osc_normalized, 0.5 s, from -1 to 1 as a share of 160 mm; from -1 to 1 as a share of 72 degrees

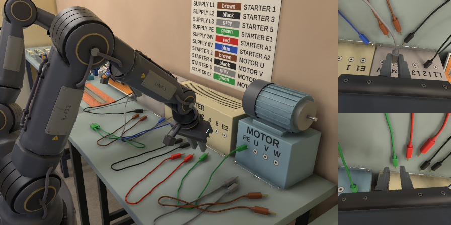R 546 -198 64, 48 17 -86, -34 94 0, 21. L 569 233 109, 50 2 -87, -3 100 0, 12. Base. Camera 6 -831 526, 52 76 -39, 83 -56 0

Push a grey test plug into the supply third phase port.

[0.000, 0.005, 0.001, 0.000, 0.000, 0.000, 0.61, 0.226, 0.441, -0.105, 0.000, -0.005, -0.021, 1.00, 0.000, 0.000, 0.000]
